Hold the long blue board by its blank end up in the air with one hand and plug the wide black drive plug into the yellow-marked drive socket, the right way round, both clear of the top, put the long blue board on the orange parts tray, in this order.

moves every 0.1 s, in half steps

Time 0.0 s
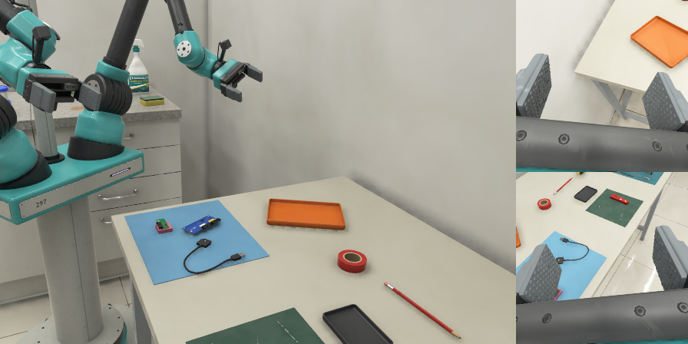C522 R414549454583525449452484414094 L497560574582528450443548433094

L500500500500500500460
L500504492501502502460
L501508479501506504460
L502514458504512507466
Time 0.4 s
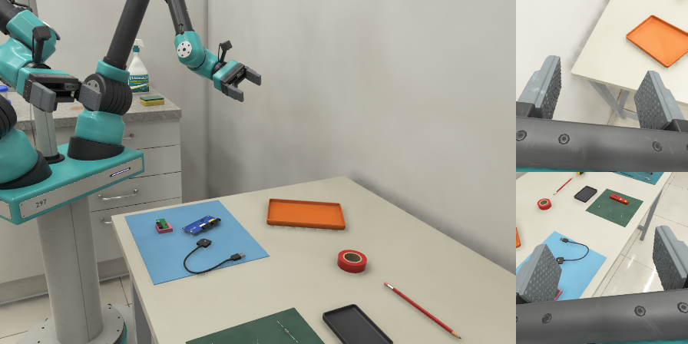C522 R414549454582525449452484414094 L497561571580530448440548435071

L503522439507518511500
L501532417510524514500
L498538403513530517500
L490542399515532519500
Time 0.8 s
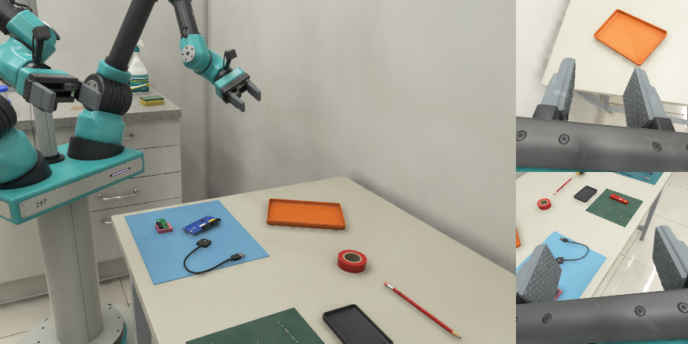C522 R414549454582525449452484414094 L497568553565543437424544452050

L486546400517532518500
L481548404517530516500
L478548407519528516500
L474548410521530515500
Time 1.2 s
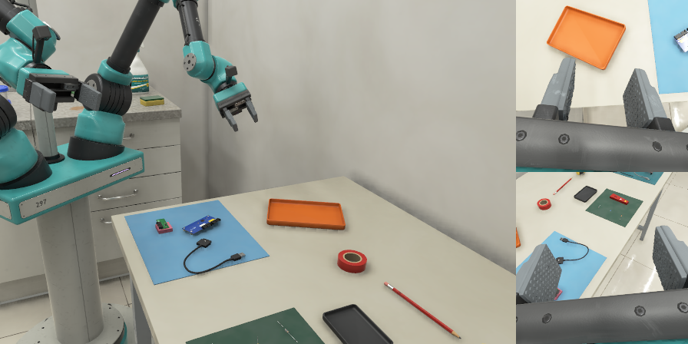C522 R414549454582525449452484414094 L494578532544559432411539476050

L472550414522530515500
L469550421524528514500
L467550422526526514500
L464552427526526512500
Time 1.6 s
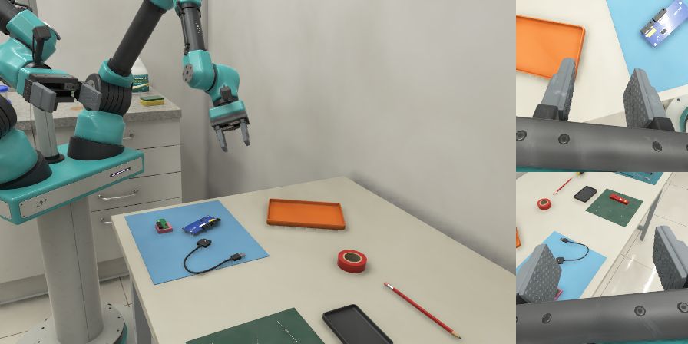C522 R414549454582525449452484414094 L488590514523575437405531502050

L461552430527526509500
L463550437529524509500
L461552438531524506500
L463550446530522505500
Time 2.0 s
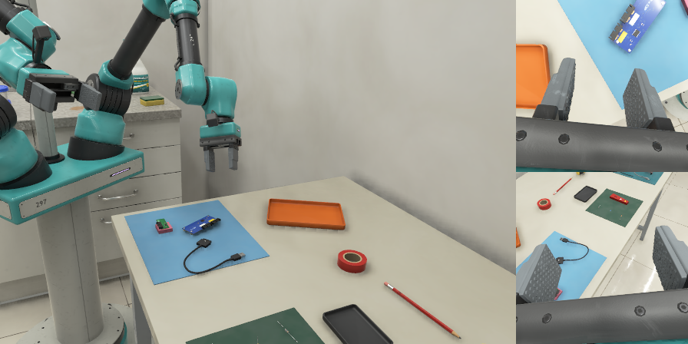C522 R414549454582525449452484414094 L480601500507588453406522525050

L462550448532520504500
L463548452532520502500
L463548454533520500500
L464546458534520497500
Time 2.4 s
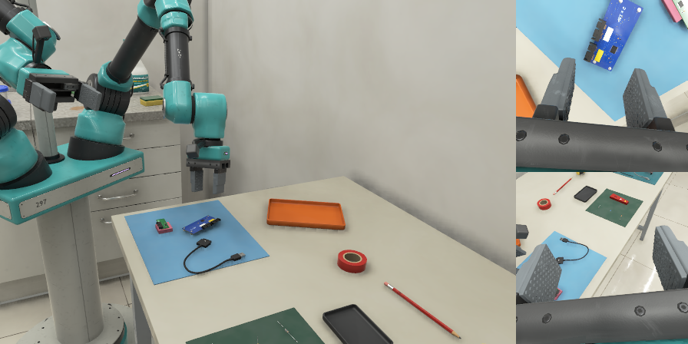C522 R414549454582525449452484414094 L472611490500597475410511543050

L465546460534518495500
L468542465531516494500
L471538466531516492500
L476530473527514493500
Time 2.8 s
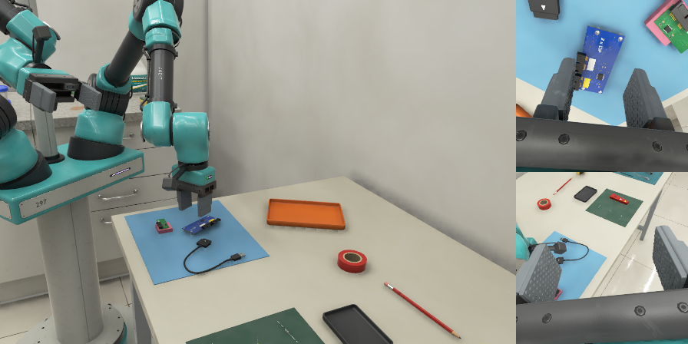C522 R414549454582525449452484414094 L465620482503600499417503556050

L480524478523510492500
L486514487515506494500
L494508493
L499502498502500499500
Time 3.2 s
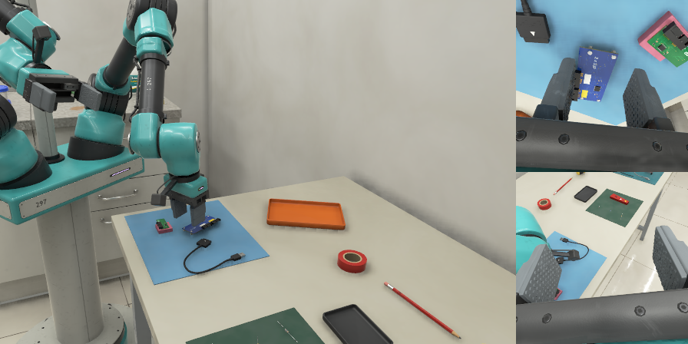C522 R414549454582525449452484414094 L463623479506599508419500559050

hold
hold
L500502500
L501508498500502500500
L503516497500504500500
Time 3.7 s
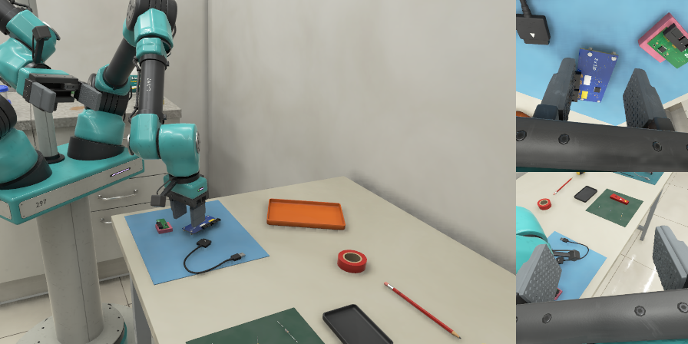C522 R414549454582525449452484414094 L463624479506599508419500559050

L503522497
L503528497499502498500
L503526497499502498500
L501520498
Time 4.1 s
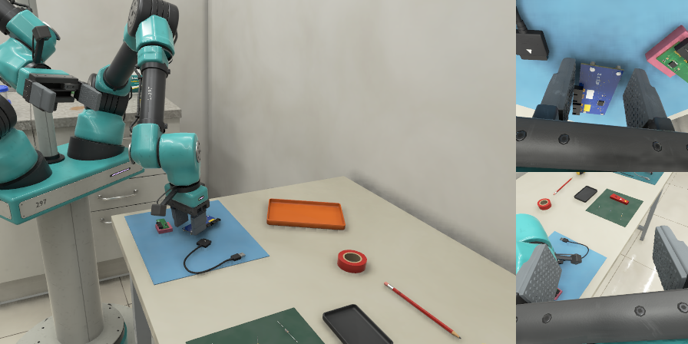C522 R414549454582525449452484414094 L464629478507599508421501561050

L500512500
L500506500
hold
L500502500
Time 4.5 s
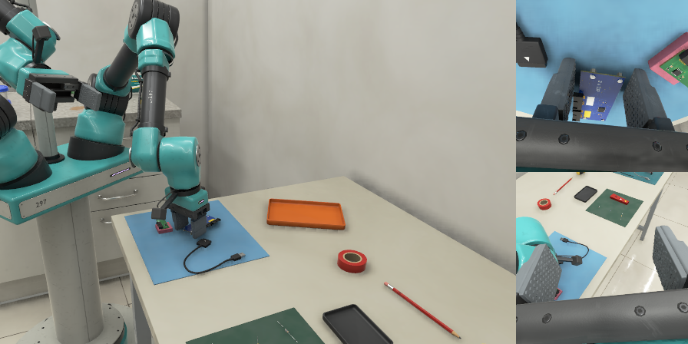C522 R414549454582525449452484414094 L464631478507599508421501561050

hold
hold
L500500500500500500460
L500500500500500500460
L500500500500500500460
